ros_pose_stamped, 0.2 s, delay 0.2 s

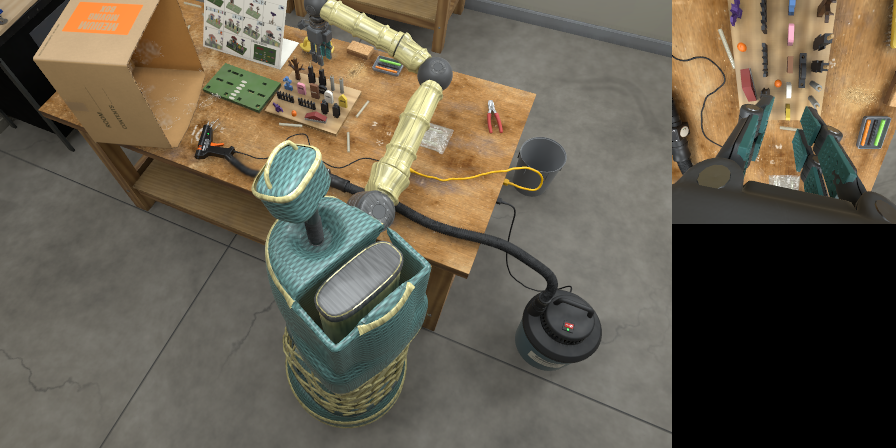R 706 -564 1143, 0 0 -100, 14 -99 0, 35. Base. Camera -533 338 2486, 41 -29 -86, -66 -75 -6
pose: {position: {x: 0.7059, y: -0.5643, z: 1.1434}, orientation: {x: -0.997, y: -0.071, z: 0.000, w: 0.002}}
gripper: {position: 0.0349}
base: {forward: 0.0000, left: 0.0000, turn_left: 0.000}

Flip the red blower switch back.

pose: {position: {x: 0.7043, y: -0.5653, z: 1.1437}, orientation: {x: -0.997, y: -0.071, z: -0.001, w: 0.002}}
base: {forward: -0.0303, left: 0.0028, turn_left: -0.196}
